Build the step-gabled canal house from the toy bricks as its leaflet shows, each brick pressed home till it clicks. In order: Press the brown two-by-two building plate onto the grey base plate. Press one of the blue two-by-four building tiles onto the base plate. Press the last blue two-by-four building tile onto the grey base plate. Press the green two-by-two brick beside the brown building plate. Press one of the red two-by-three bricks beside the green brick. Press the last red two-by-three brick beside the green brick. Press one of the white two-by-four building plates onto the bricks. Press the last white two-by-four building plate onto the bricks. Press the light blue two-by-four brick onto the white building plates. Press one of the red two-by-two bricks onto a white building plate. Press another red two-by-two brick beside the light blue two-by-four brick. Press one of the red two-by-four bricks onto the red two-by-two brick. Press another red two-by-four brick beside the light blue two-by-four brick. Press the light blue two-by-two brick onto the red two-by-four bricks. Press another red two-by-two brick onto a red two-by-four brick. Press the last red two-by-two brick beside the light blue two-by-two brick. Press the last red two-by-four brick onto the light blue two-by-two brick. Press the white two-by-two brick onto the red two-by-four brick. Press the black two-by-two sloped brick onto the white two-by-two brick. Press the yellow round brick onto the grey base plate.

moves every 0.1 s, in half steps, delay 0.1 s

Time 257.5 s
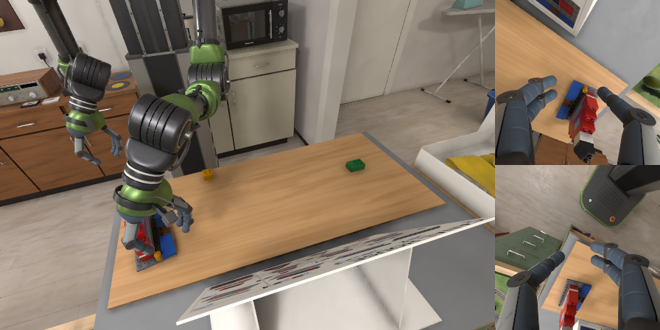C540 R385601394500600500568500574037t500472646i512527646m488527646e345572471 L449601321500600500428500431060t500539646i512462647m488462647e468562418

done
